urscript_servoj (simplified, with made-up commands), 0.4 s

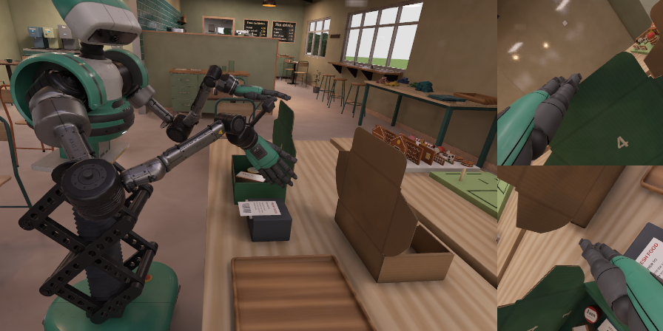R joints 50 49 -40 108 59 -59 127, 591 -111 1010, 35 89 -29, 57 -45 -68, 29, tips 56 104 74, 27 143 97, 4 154 102, -18 145 97, -40 120 89. L joints 45 13 -29 119 -2 -90 31, 572 84 1077, 46 0 -89, -89 1 -46, 29, tips 56 -104 74, 27 -143 96, 4 -153 102, -18 -145 97, -40 -123 85. Torso joints 254. Base. Camera 457 -936 1315, 6 92 -39, 100 -5 5
right: servoj([0.8728, 0.8540, -0.7056, 1.8892, 1.0262, -1.0237, 2.2152])
right: rq_move(177)
right: set_thumb([0.056, 0.104, 0.074])
right: set_index([0.027, 0.143, 0.097])
right: set_middle([0.004, 0.154, 0.102])
right: set_ring([-0.018, 0.145, 0.097])
right: set_little([-0.040, 0.120, 0.089])
left: servoj([0.7801, 0.2203, -0.5021, 2.0714, -0.0359, -1.5633, 0.5359])
left: rq_move(177)
left: set_thumb([0.056, -0.104, 0.074])
left: set_index([0.027, -0.143, 0.096])
left: set_middle([0.004, -0.153, 0.102])
left: set_ring([-0.018, -0.145, 0.097])
left: set_little([-0.040, -0.123, 0.085])
set_torso([0.254])
set_base([0.000, 0.000, 0.0000])

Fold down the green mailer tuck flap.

right: servoj([0.8734, 0.8530, -0.7058, 1.8869, 1.0275, -1.0232, 2.2133])
right: rq_move(176)
right: set_ring([-0.018, 0.145, 0.098])
right: set_little([-0.040, 0.123, 0.085])
left: servoj([0.7073, 0.2406, -0.5216, 2.0949, -0.0764, -1.5100, 0.5649])
left: rq_move(178)
left: set_thumb([0.055, -0.104, 0.074])
left: set_little([-0.040, -0.123, 0.086])
set_base([0.000, 0.000, 0.0002])
